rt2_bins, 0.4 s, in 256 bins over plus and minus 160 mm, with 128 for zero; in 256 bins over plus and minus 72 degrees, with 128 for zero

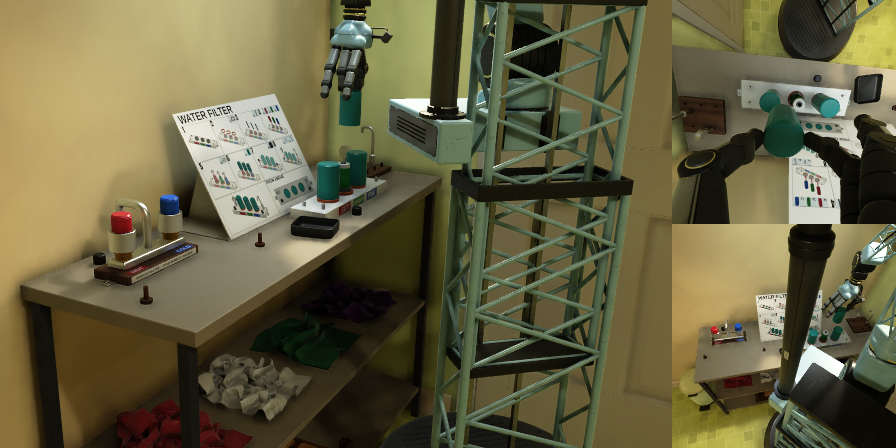R 511 223 1150, -2 2 -100, -78 62 3, 50, tips 0 -38 175, 30 99 175, 0 35 177, -30 99 175. Camera -1373 762 1400, 92 -25 -30, -25 -97 3

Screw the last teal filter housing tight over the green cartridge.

0 108 139 119 128 128 187 196 128 128 128 128 128 128 128 128 128 128 128 128
